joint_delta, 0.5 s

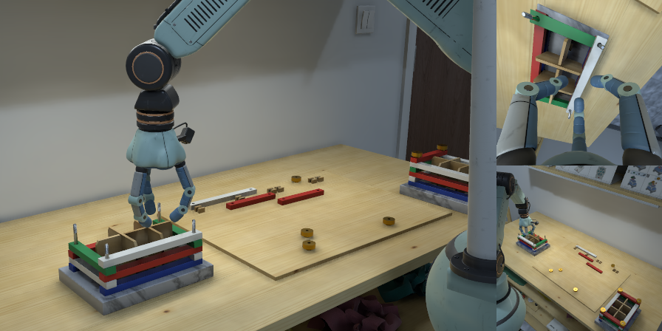R joints -37 40 91 -7 45 -128, 447 328 133, 4 -1 -100, -98 19 -4, 40, tips 0 -28 146, 24 14 147, -24 14 147. Torso joints 308. Base. Camera -402 884 514, 71 -64 -28, -66 -75 1

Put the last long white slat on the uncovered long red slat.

R637516446532536857499t500500500i500500500m499501500 B500500500
